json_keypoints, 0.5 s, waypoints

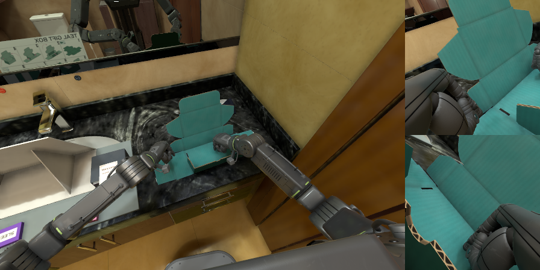R 535 -145 12, 17 18 -97, 82 51 24, 0, tips 18 37 67, 14 41 105, 5 36 63, -9 34 56, -18 32 50. L 497 37 74, 17 -43 -88, -96 13 -25, 0, tips 18 -37 68, 15 -40 104, 5 -37 62, -8 -34 56, -19 -32 50. Base. Head -10 51. Camera 122 -13 639, 62 -11 -78, -17 -98 0
{"right": {"points": [515.1, -166.8, 128.3, 526.9, -149.9, 9.7, 543.4, -139.7, 14.5], "thumb": [17.9, 37.3, 67.3], "index": [14.2, 41.4, 104.9], "middle": [5.2, 36.3, 62.7], "ring": [-8.6, 34.1, 56.0], "little": [-18.5, 32.3, 50.4]}, "left": {"points": [476.4, 88.8, 180.1, 487.7, 38.0, 71.5, 506.9, 35.4, 76.6], "thumb": [17.7, -37.3, 67.7], "index": [14.5, -39.6, 104.4], "middle": [4.9, -37.0, 62.1], "ring": [-8.4, -33.7, 55.9], "little": [-18.6, -32.2, 49.9]}, "base": [0.0, 0.0, 0.000], "head": [-0.175, 0.891]}

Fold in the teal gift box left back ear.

{"right": {"points": [516.9, -165.2, 117.8, 527.2, -149.2, -1.1, 543.7, -138.9, 3.4], "thumb": [17.9, 37.4, 67.4], "index": [12.3, 53.3, 106.9], "middle": [5.2, 36.1, 62.6], "ring": [-8.0, 34.0, 56.8], "little": [-18.4, 32.3, 50.3]}, "left": {"points": [565.0, 113.7, 132.3, 566.0, 56.6, 26.3, 585.5, 54.0, 29.8], "thumb": [18.7, -38.2, 67.7], "index": [14.2, -40.6, 105.1], "ring": [-8.4, -33.3, 56.2], "little": [-18.6, -32.2, 49.8]}, "base": [-0.2, 0.1, 0.000]}
